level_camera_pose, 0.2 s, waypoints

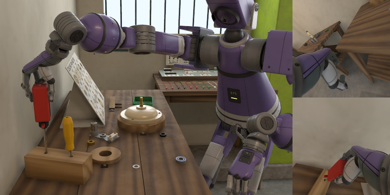R -308 257 843, 0 100 -1, -97 0 23, 40, tips 14 12 124, 23 64 126, 7 70 125, -10 43 55. L 270 532 776, -2 100 -3, 62 3 78, 23, tips 17 -20 106, 16 -74 108, 6 -43 74, -10 -40 66. Base. Camera 509, 0 29 96, 100 -1 0
R423564461500600499403500523040t500500500i500500500m500500500r500500500 L567633444498600497562503578023t500500500i500500500m500500500r500500500 B500500500

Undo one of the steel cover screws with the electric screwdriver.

R423563461500600499403500523025t505544487i497476491m499478491 Li500499500m500500499r500500499
